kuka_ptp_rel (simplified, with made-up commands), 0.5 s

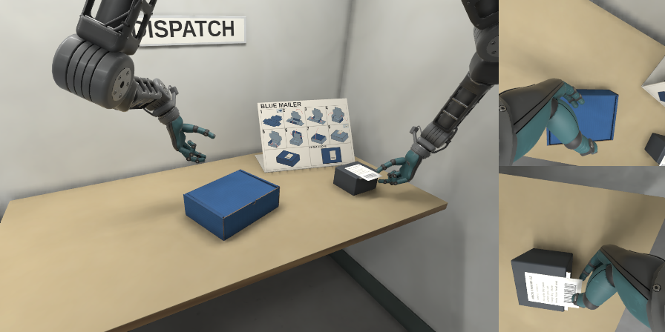R joints -7 50 -43 54 125 -43 47, 240 -405 79, 21 92 -34, -8 -33 -94, 17, tips 15 25 125, 15 69 126, 6 44 75, -10 40 66. L joints -20 29 -7 101 55 -73 75, 301 209 218, -20 -88 -42, -25 -37 90, 76, tips 15 -1 124, 24 -92 126, 7 -92 125, -10 -40 66. Torso joints 685. Base. Camera -604 257 577, 88 -18 -43, -21 -98 0

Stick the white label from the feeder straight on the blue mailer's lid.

R: PTP_REL {A1 0.04, A2 -0.05, A3 -0.20, A4 0.58, A5 -0.39, A6 0.47, A7 0.64}
R: GRIP(7.4)
R: SET_thumb({thumb_x 0.1, thumb_y 7.0, thumb_z 0.0})
R: SET_index({index_x 0.3, index_y -6.4, index_z 0.0})
L: GRIP(75.6)
